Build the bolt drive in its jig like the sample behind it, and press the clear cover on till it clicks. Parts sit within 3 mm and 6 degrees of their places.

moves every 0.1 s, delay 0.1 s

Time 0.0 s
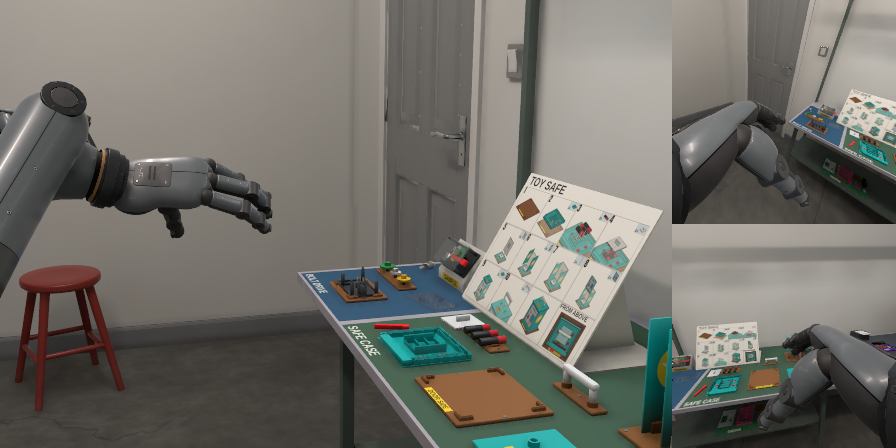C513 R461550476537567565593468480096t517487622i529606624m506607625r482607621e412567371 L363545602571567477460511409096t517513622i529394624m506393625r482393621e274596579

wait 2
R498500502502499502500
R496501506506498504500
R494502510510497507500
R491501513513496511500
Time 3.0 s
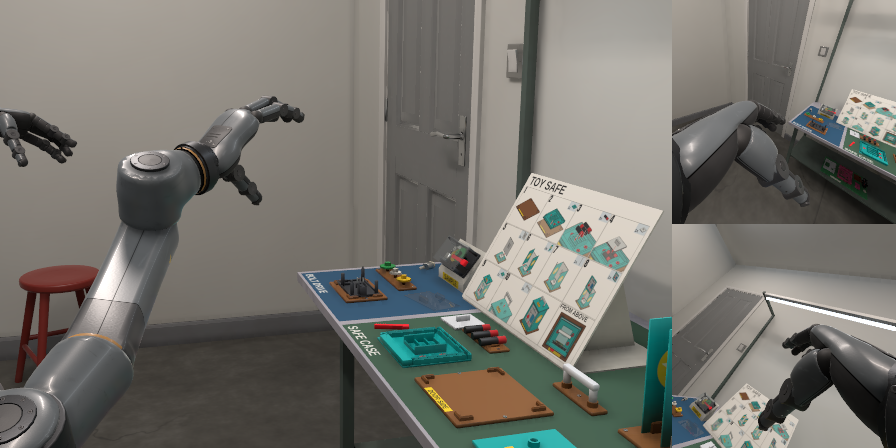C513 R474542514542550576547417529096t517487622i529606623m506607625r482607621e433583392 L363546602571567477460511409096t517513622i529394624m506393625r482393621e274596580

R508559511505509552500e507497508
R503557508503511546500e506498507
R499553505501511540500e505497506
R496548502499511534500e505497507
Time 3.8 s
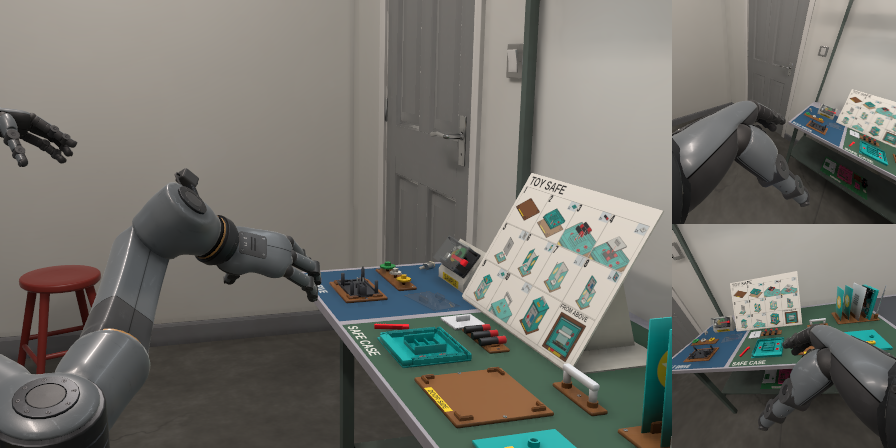C513 R471583518497569572600503502096t517487622i529606623m506607625r482607621e437581397 L363545602571567477460511409096t517513622i529394624m506393625r482393621e274596579

R497511498498503507500e501499501
R498505499499501503500
hold
hold
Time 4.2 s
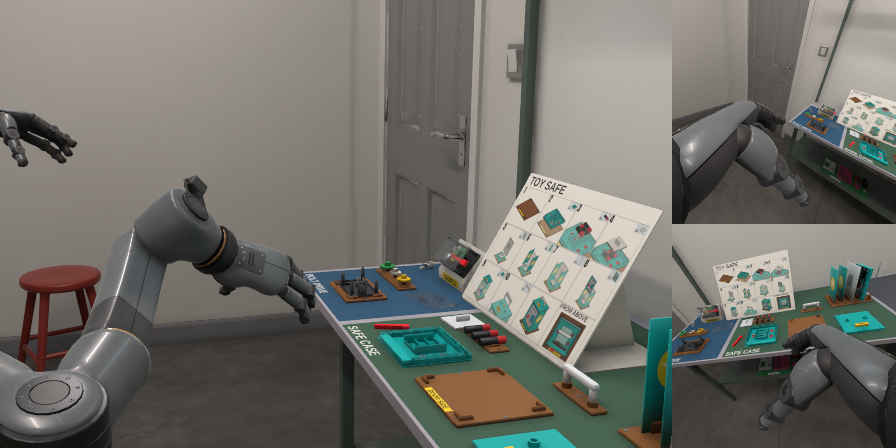C513 R470586517494571571600510498096t517487622i529606623m506607625r482607621e437581398 L363545602571567477460511409096t517513622i529394624m506393625r482393621e274596579

hold
B502500502
B508500507
B515500515
B523500523
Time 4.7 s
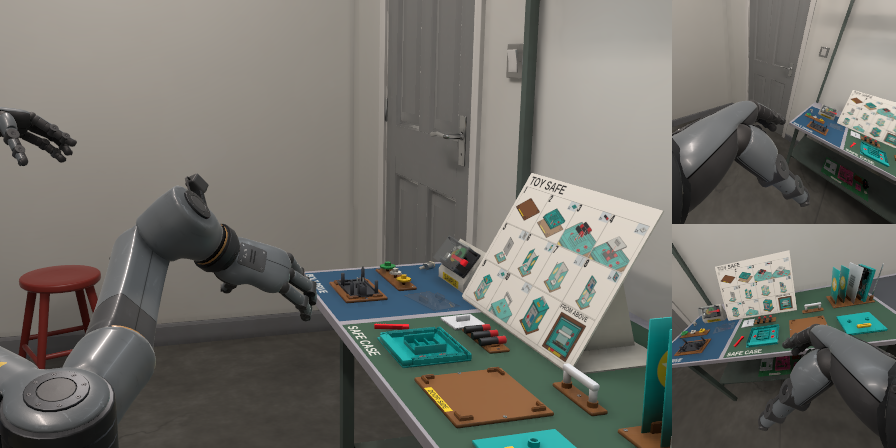C513 R471586522493570571600509500096t517487622i529606623m506607625r482607621e441581402 L363545604572566479462512408096t517513622i529394624m506393625r482393621e274596581

R501501503 B529501530
L500501501 B536501536
L499500501 B542502541
R500500501 B548502545
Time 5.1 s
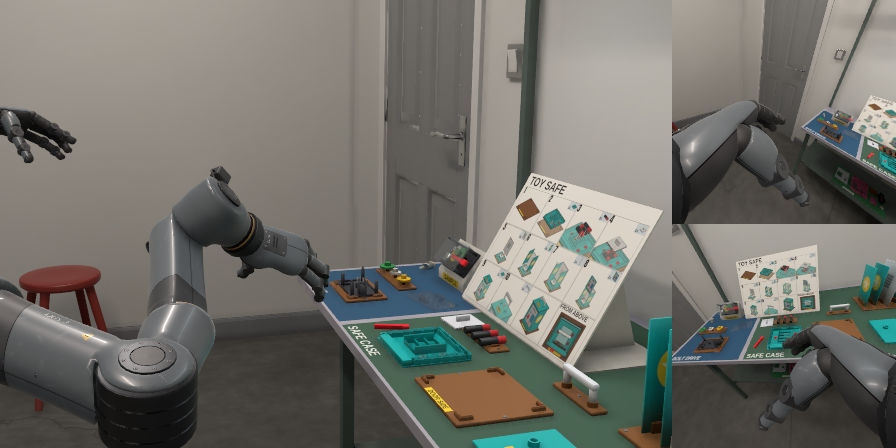C513 R475586548486570570599509511096t517487622i529606623m506607625r482607621e458581425 L359545618573566486472511405096t517513622i529394624m506393625r482393621e273596585

B553502550
B558503553
B562503559
L499501501 B566504563
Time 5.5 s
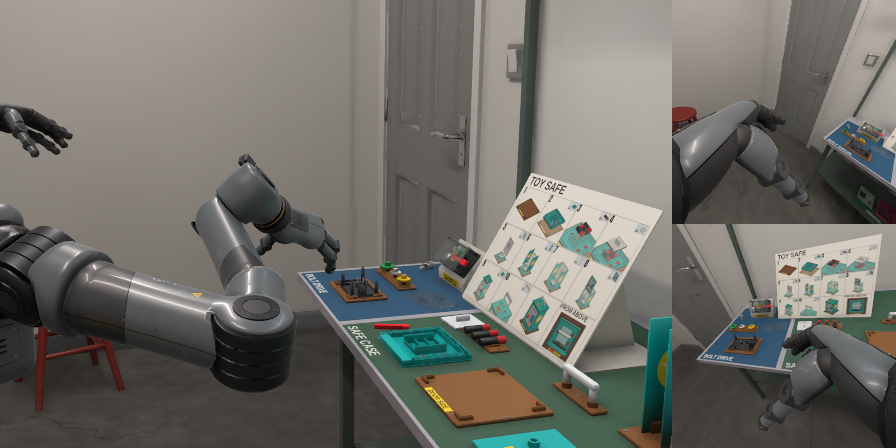C513 R477586589475570566596509527096t517487622i529606623m506607625r482607621e479581465 L351545639575567498488511401096t517513622i529394624m506393625r482393621e271596593

B569504565
R499501502 B570505566
R499500501 B572505567
B573505568
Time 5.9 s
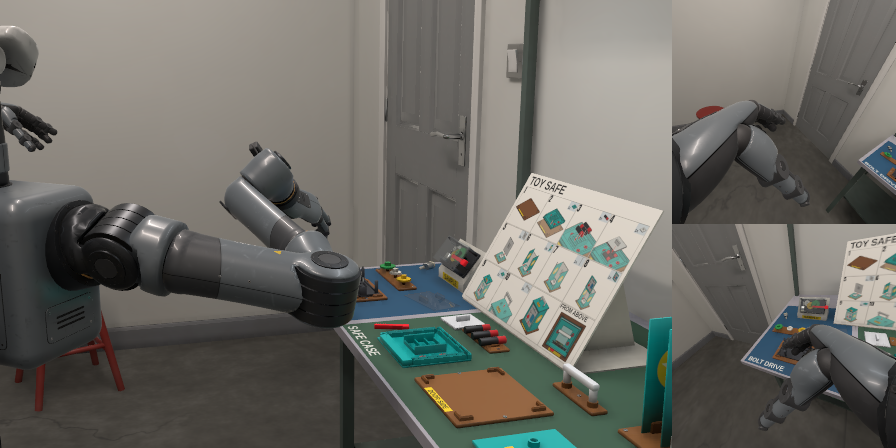C513 R469586640462570560588509546096t517487622i529606623m506607625r482607621e497581519 L335545663573567514508511401096t517513622i529394624m506393625r482393621e267596601

B572505566
B571505566
B570505565
B568504563
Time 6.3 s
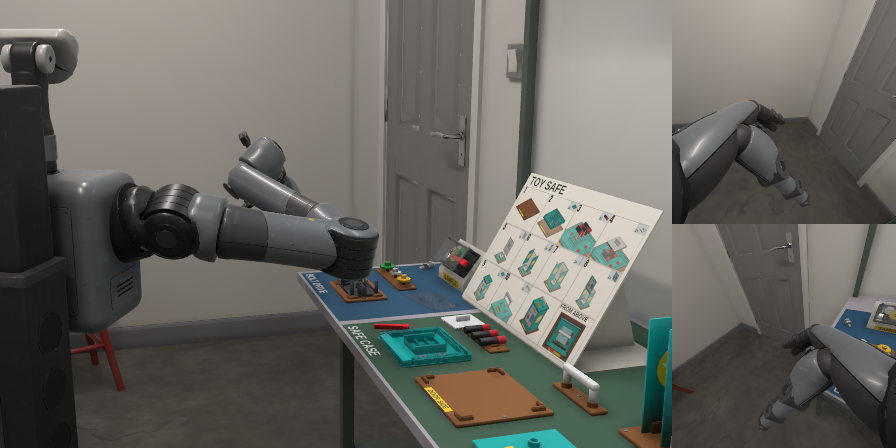C513 R454586683452571552579509561096t517487622i529606623m506607625r482607621e503581562 L318545682570567526526511404096t517513622i529394624m506393625r482393621e263596608

B565504560
B561504557
B556504553
B552503547
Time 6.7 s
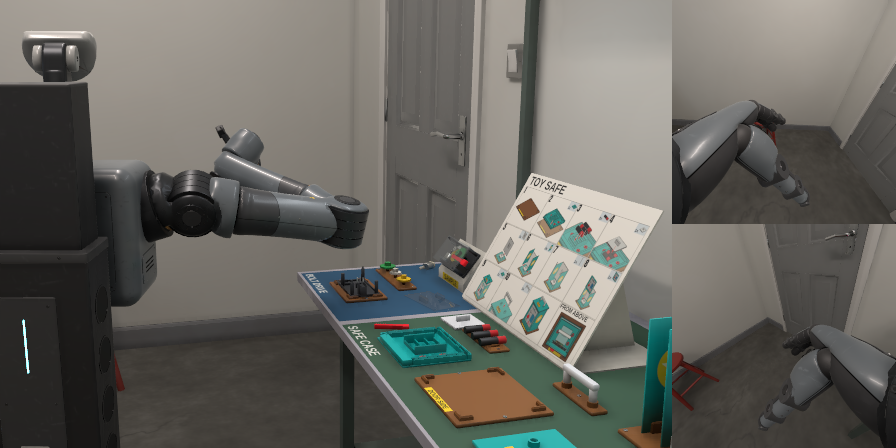C513 R428586727442571541565509576096t517487622i529606623m506607625r482607621e499581625 L295546699563567540545511411096t517513622i529394624m506393625r482393621e255596615

L500499499 B547503542
R501499499 B541502537
B534502531
R501499498 B528501524
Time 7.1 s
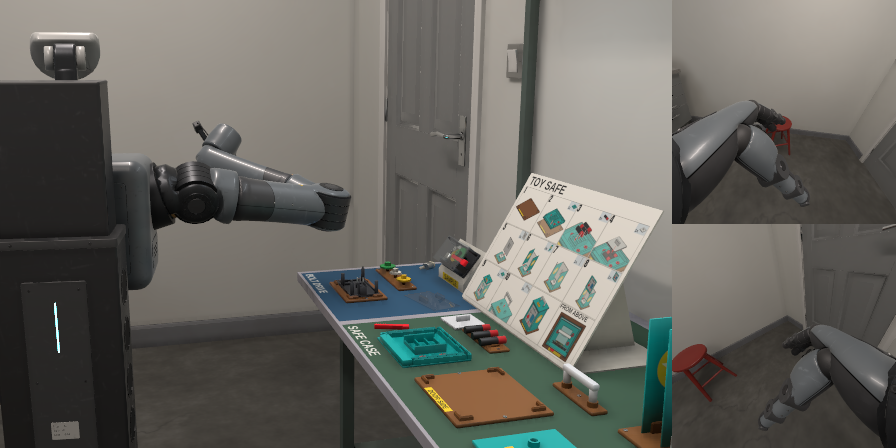C513 R408586751438571533555509583096t517487622i529606623m506607625r482607621e491581658 L280546706558567547555511417096t517513622i529394624m506393625r482393621e250596619

L501499498 B521501518
L502499500 B514501511
hold
R501499498 B502501498
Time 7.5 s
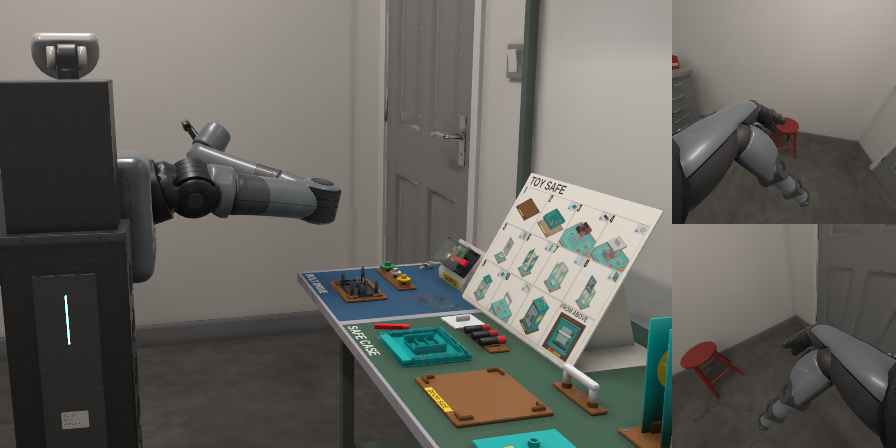C513 R402587758437571531552509585096t517487622i529606623m506607625r482607621e488581669 L275546710556567549558511419096t517513622i529394623m506393625r482393621e248596621

B502501492
B505501484
B507501474
R501501501 B509501463
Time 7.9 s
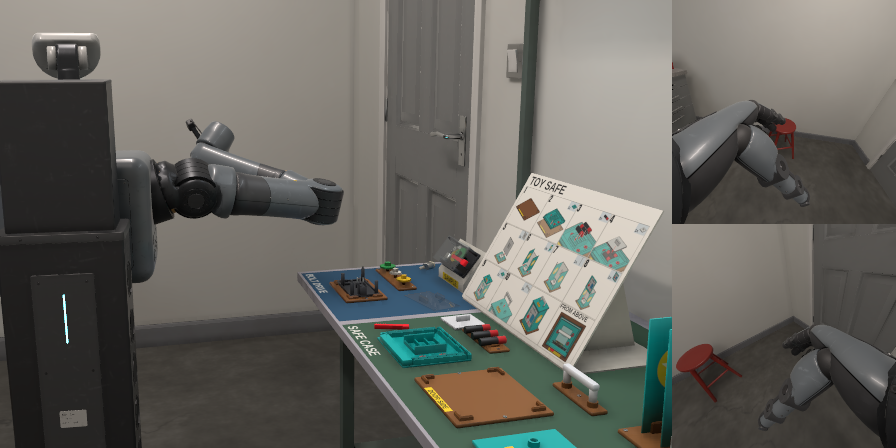C513 R408586758438571534556509583096t517487622i529606623m506607625r482607621e490581665 L279545715558566547555511417096t517513622i529394623m506393625r482393621e249596628

B511500454
R502499499 L502500500 B513500446
B515500439
B517500431
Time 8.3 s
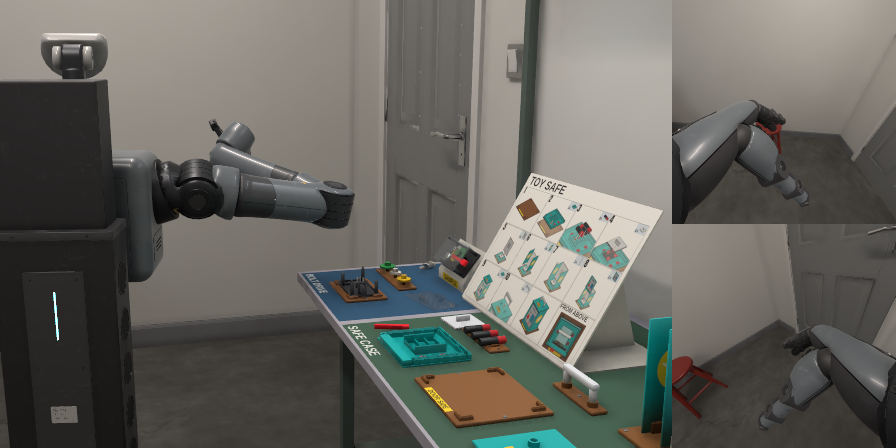C513 R429586757443571542567509574096t517487622i529606623m506607625r482607621e497581653 L295545732564566539543511410096t517513622i529394624m506393625r482393621e252596650

B519499424
R501500500 L501500501 B520499418
B521499414
L501499500 B522499411
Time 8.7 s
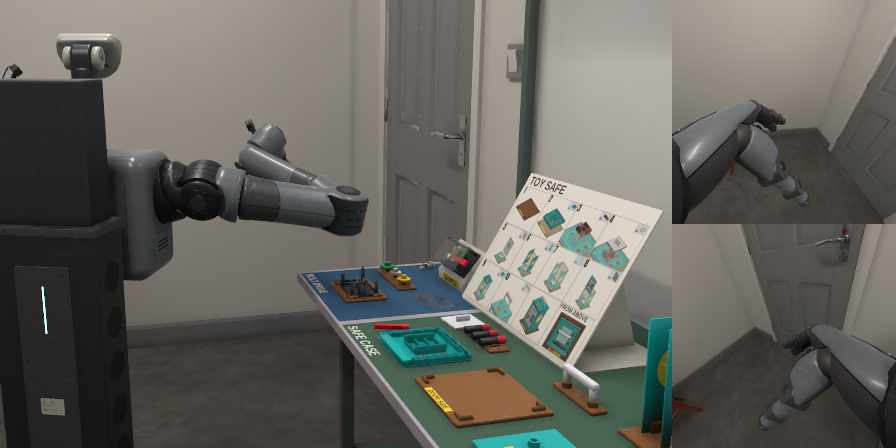C513 R459586750453571553581509558096t517487622i529606623m506607625r482607621e503581634 L323546755571567524523511403096t517513622i529394623m506393625r482393621e264596683

B522498409
B522498407
R501500499 B522498408
R501500499500501500500 B523498410
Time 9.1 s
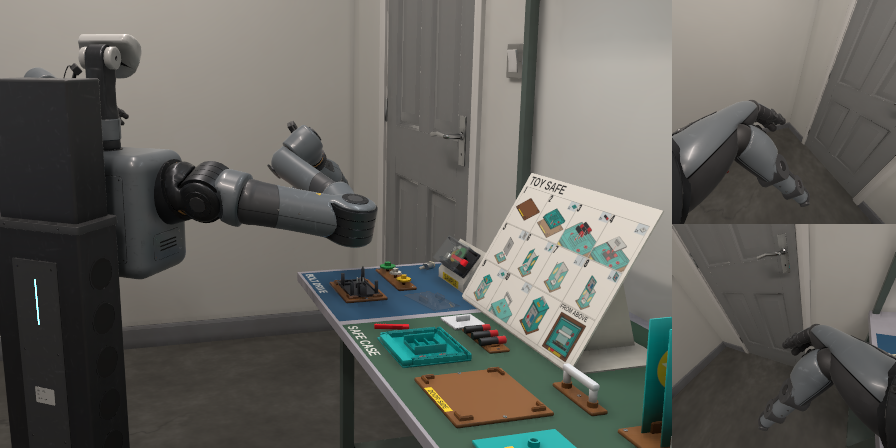C513 R491586734468571563593509536096t517487622i529606623m506607625r482607621e505581610 L361545772574567506498511401096t517513622i529394623m506393625r482393621e285596717

B522498412
R500500500500500500500 B522498414
B521498418
B519498424
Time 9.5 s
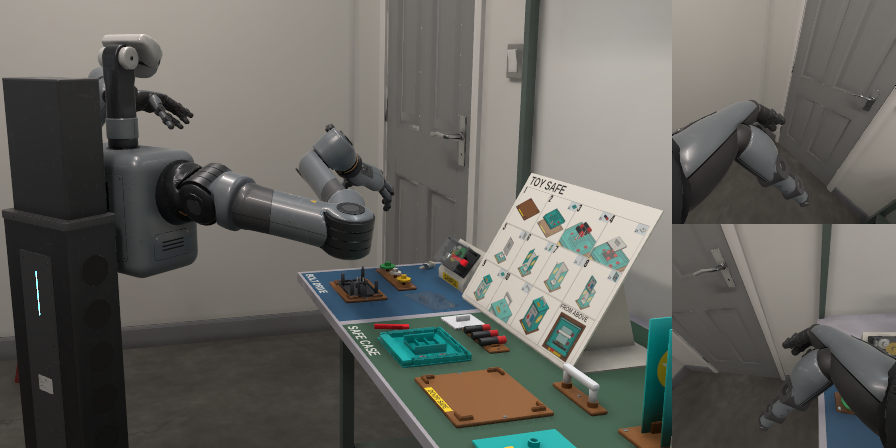C513 R518586711485571569599509513096t517487622i529606623m506607625r482607621e502581588 L400545779574567488474511404096t517513622i529394623m506393625r482393621e314596744

R499500500 B517498430
B516498437
L499500500 B515498446
R500500501 B513499454
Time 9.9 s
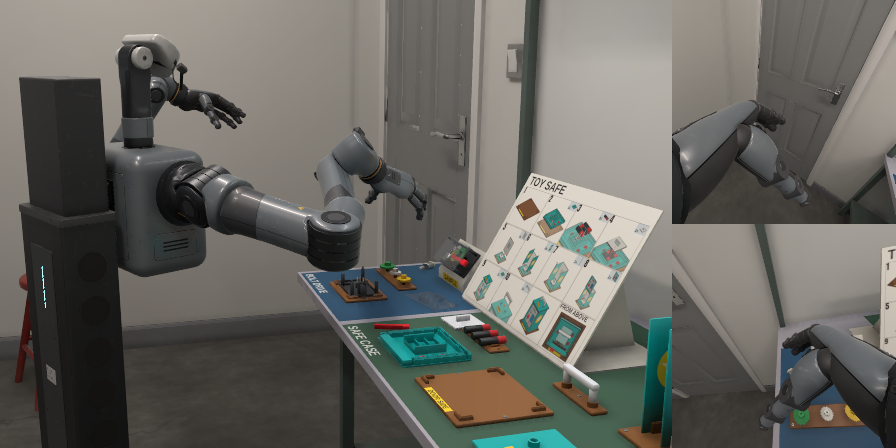C513 R534586689498571571599509494096t517487622i529606623m506607625r482607621e495581571 L431545778570567474457511411096t517513622i529394623m506393625r482393621e340596760

L499500500 B510499462
B508499470
R499499500 L498499500 B506499479
R499499501 B504499488
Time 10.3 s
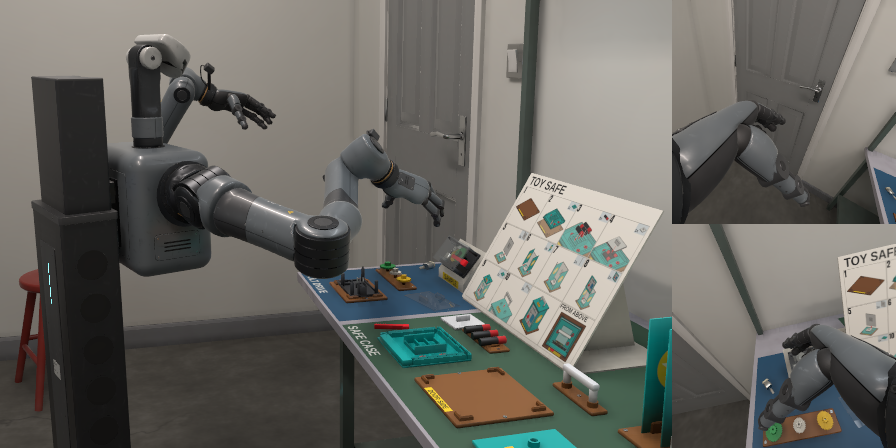C513 R541586677505571571598509484096t517487622i529606623m506607625r482607621e491581563 L447545775567567468448511415096t517513622i529394623m506393625r482393621e354596766

L498500501
R499499501
hold
hold
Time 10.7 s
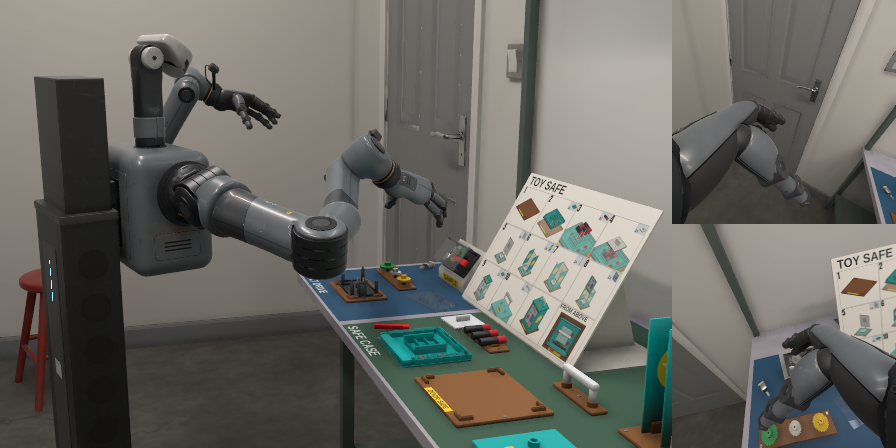C513 R541586676505571571598509484096t517487622i529606623m506607625r482607621e491581563 L447545775567567467448511416096t517513622i529394624m506393625r482393621e355596766

hold
hold
hold
R500499500 L500499500 B500500500
R500496500e500496500 L500496500e500496500
